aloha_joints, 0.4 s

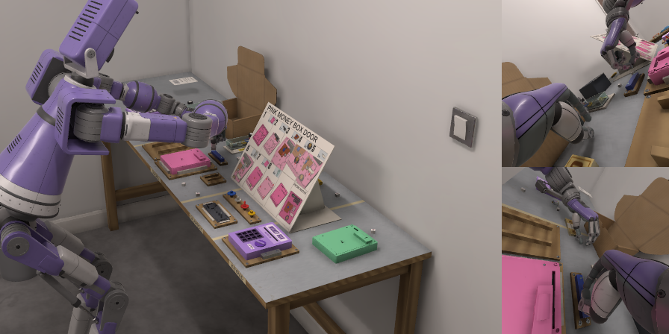R joints 108 12 -92 73 76 -45 5, 584 104 50, 1 0 -100, 53 85 0, 0, tips 17 38 106, 19 52 108, 6 43 69, -10 41 61. L joints 87 53 -80 57 -7 41 73, 639 284 26, 39 -42 -82, -56 60 -58, 11, tips 15 -34 125, 21 -60 125, 1 -61 127, -13 -60 122. Torso joints 375. Base. Camera -345 -2072 1122, 40 81 -44, 90 -45 0
[1.523, 0.932, -1.388, 0.997, -0.129, 0.718, 1.279, 0.12, 0.015, -0.034, 0.125, 0.021, -0.060, 0.125, 0.001, -0.061, 0.127, -0.013, -0.060, 0.122, 1.881, 0.212, -1.601, 1.270, 1.324, -0.788, 0.093, 0.00, 0.017, 0.038, 0.106, 0.019, 0.052, 0.108, 0.006, 0.043, 0.069, -0.010, 0.041, 0.061, 0.375, 0.000, 0.000, 0.000]

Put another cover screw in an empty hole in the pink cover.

[1.523, 0.932, -1.388, 0.997, -0.129, 0.718, 1.280, 0.12, 0.015, -0.034, 0.125, 0.021, -0.060, 0.125, 0.001, -0.061, 0.127, -0.012, -0.060, 0.122, 1.862, 0.388, -1.599, 1.473, 1.450, -0.772, -0.137, 0.00, 0.017, 0.039, 0.106, 0.019, 0.051, 0.107, 0.006, 0.043, 0.069, -0.010, 0.041, 0.061, 0.375, 0.000, 0.000, 0.000]
